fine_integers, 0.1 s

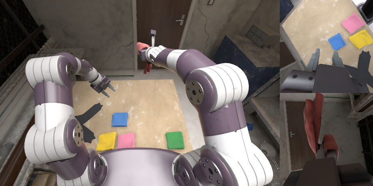R 615 -24 1392, 84 25 -48, -30 95 -3, 10. L 480 185 1198, 7 -37 -93, -70 64 -31, 40. Base. Head 0 52. Camera 19 1 1783, 62 0 -79, 0 -100 0
61493,-2353,139177,-3306,20443,1510,1006,48042,18474,119809,11596,-27692,5760,4008,0,0,0,-7,9060

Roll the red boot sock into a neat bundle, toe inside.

61460,-2375,139157,-3320,20439,1500,0,47987,18459,119832,11597,-27694,5764,4008,1,-4,2,-10,9061
